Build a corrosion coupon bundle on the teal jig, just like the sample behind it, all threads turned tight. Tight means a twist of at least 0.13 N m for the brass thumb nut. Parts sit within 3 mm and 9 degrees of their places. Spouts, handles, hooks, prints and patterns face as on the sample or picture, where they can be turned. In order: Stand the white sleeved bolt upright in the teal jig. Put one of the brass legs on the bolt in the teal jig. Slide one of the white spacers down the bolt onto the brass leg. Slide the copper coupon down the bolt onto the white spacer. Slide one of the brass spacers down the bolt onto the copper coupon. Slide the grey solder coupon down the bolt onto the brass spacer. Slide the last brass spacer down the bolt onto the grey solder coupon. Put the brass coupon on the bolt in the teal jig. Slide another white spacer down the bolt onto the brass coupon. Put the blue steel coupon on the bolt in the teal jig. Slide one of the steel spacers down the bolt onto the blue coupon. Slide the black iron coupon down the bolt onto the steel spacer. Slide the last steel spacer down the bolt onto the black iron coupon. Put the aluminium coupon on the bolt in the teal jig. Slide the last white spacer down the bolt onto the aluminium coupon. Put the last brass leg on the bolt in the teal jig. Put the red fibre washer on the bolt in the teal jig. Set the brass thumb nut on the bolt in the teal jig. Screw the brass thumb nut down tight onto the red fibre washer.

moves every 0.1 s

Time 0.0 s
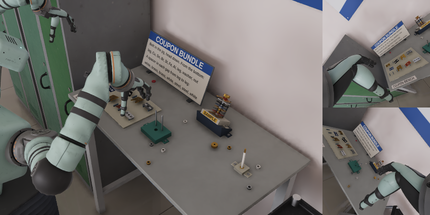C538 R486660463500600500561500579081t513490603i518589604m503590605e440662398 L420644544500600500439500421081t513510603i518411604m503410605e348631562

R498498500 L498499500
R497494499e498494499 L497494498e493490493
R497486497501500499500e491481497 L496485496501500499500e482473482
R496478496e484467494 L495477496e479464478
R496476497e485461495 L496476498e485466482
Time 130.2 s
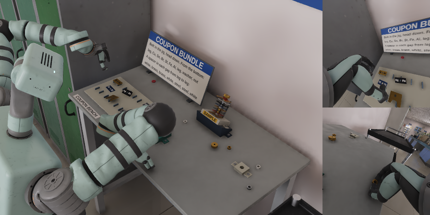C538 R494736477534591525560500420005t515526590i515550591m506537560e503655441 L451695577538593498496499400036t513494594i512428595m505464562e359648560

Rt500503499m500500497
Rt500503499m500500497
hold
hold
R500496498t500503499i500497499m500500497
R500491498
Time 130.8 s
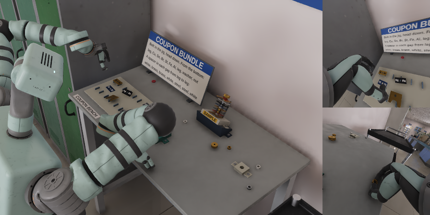C538 R494736477534591525560500420004t515527590i516549591m506537556e503655441 L451695577538593498496499400036t513494594i512428595m505464562e359648560

R500485500t500502500
R500480503i500498499m500500501
R501476515
R502473529m500500502
R503472538
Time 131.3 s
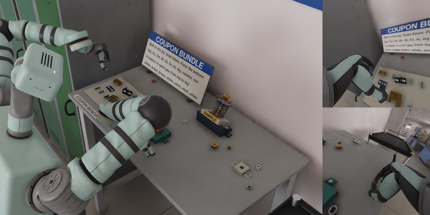C538 R495725484534591525560500420004t515526590i515549591m506537556e499648441 L451695577538593498496499400036t513494594i512428595m505464562e359648560

R503472541
R503472541t501503499
R503473540i501497499
R503475536t501504499
R503478531i501496499m500500499
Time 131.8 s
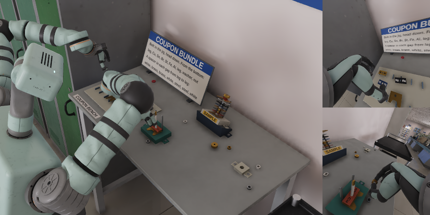C538 R497711507533591524560499420004t515527590i516549591m506537556e487643451 L451695577538593498496499400036t513494594i512428595m505464562e359648560

R502484523m500500498
R501489515i500496498
R501493506
R500497500
Rt500503499i500498499m500500501
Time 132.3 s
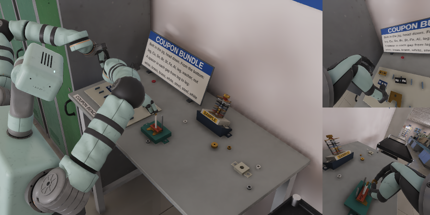C538 R497706515534591525560500420004t515527591i515549592m506537554e482643454 L451695577538593498496499400036t513494594i512428595m505464562e359648560

hold
R501499499m500500502
R505501502498500499500
R509503504495500498500
R508504503
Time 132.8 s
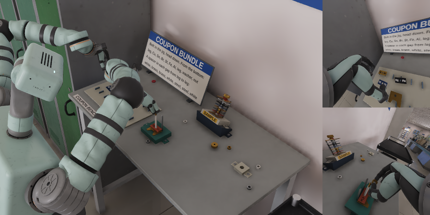C538 R499707516535591522560496420004t515527591i515549592m506537556e480645457 L451695577538593498496499400036t513494594i512428595m505464562e359648560

R504504501
R501504500
R500505499
R500506498
R500507498
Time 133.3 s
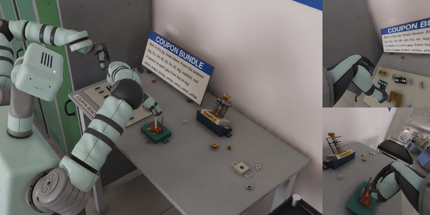C538 R501710517535591521560495420004t515527591i515549592m506537556e481647458 L451695577538593498496499400036t513494594i513428595m505464562e359648560

R500508499e505511503
R500509499
R500512498
R499514498
R499518498
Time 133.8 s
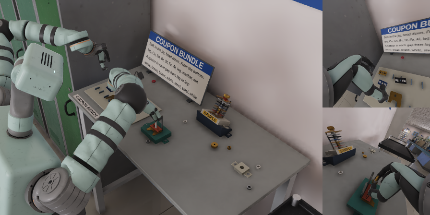C538 R501717517535591521560495420004t515527591i515549592m506537556e483652459 L451695577538593498496499400036t513494594i512428595m505464562e359648560

R500520499
R500518499
R500514499
R500510498
R500506498
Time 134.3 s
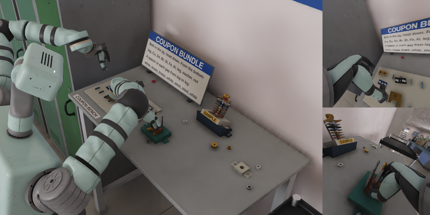C538 R501727517535591521560495420004t515527591i515549592m506537556e484658461 L451695577538593498496499400036t513494594i513428595m505464562e359648560

R499503499
hold
hold
R500498498
Rt500502499
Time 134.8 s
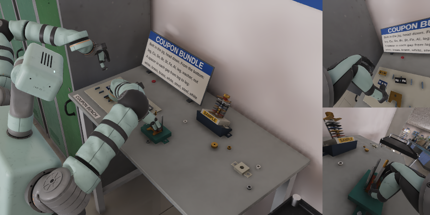C538 R501728517535591521560495420004t515527591i515550592m506537556e484659461 L451695577538593498496499400036t513494594i512428595m505464562e359648560

Rt500501500i500499500
Rt500499500i500501500
Rt500499500
Rt500498500i500502500
Rt500497500i500503500
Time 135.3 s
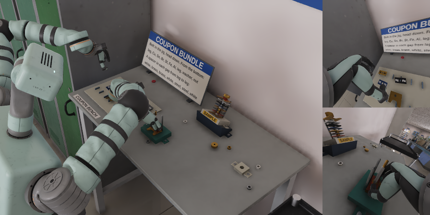C538 R501728517535591521560495420006t515526591i515551592m506537556e484658461 L451695577538593498496499400036t513494594i512428595m505464562e359648560

Rt500495501i500504500
Rt500497500
hold
hold
hold
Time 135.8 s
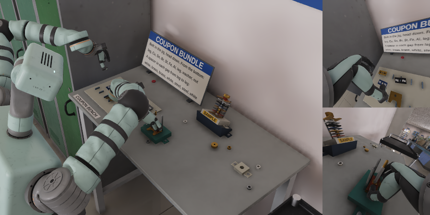C538 R501728517535591521560495420011t515522591i515555592m506537556e484658461 L451695577538593498496499400036t513494594i512428595m505464562e359648560

hold
hold
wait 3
R498494497
R496487495
R493477493500498500500t500501500i500501500m500500502
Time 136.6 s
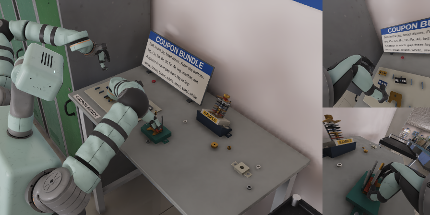C538 R500724516535591521561495421011t515522591i515555592m506537557e484656461 L451695577538593498496499400036t513494594i512428595m505464562e359648560

R492470489500495501500i499501500m500500504 L501499497
R502468478500492501500t499501500m500500504 L506503494500497499500
R515470468500489501500m500500504 L513508489500493499500
R526477461500487501500 L522513483501489499500
R532483459500488501500e531486449 L528517479501485499500e553486496
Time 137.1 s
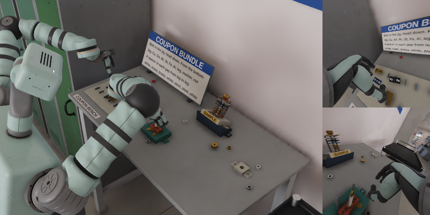C538 R506710501529591528575496434011t514523591i514556592m506537562e492642443 L458700573539592503509500400036t513494594i512428595m505464562e368645560

R533486459499488501500 L531520478500484499500e560489492
R533487459499488501500 L530520478500484499500
R532486459500489501500 L529520478500483499500
R532485459500489501500 L529519477500483498500
R532486459499488501500 L530520477501484498500
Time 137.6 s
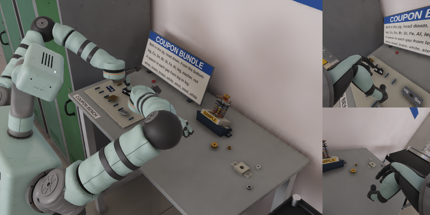C538 R524703479520592534588498453011t514523591i514556592m506537562e504638411 L475712561538591516540499408036t513494594i512428595m505464562e400643554

R533486459499488501500 L529520478501485499500
R533486460500489501500 L526518481500486499500
R532486461500489500500 L522515484500488499500
R528487465500490500500 L516510488501491499500
R523488470500491500500 L510506492501494499500
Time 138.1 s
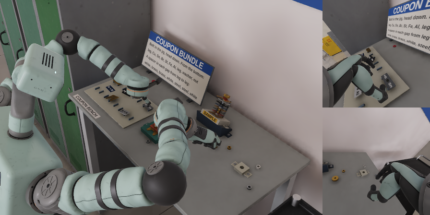C538 R541697459511592537596500473011t514523591i514556592m506537562e505645378 L488721553534591525559500420036t513494594i513428595m505464562e422650543

R517490478499494500500 L504503497
R511493486499496500500 L500500500
R504496494
R500498498
hold
hold
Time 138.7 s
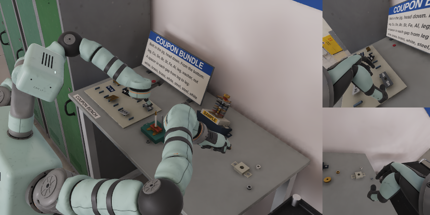C538 R545695453508593537598500478011t514523591i514556592m506537562e503649369 L489722552534590526560500420036t513494594i512428595m505464562e425652542

hold
hold
R498497501 L498498501
R497497502 L497499502
hold
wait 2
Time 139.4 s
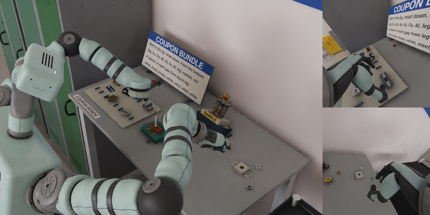C538 R545695454509593537597500478011t514523591i514556592m506537562e503648369 L489722553534590525560500420036t513494594i513428595m505464562e424652542

L503507503
L508515507
L507518507
L504516505
L501512502
